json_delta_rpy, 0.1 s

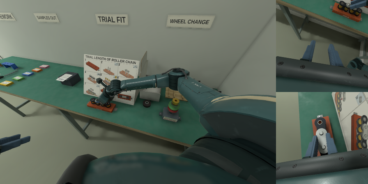R 586 -15 64, 51 49 -71, 71 -70 2, 22. L 435 283 146, 56 -44 -71, -61 -79 1, 36. Base. Head -29 42. Camera 103 -40 509, 65 -35 -67, -48 -88 0

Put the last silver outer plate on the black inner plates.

{"right": {"grip": 0.34}}
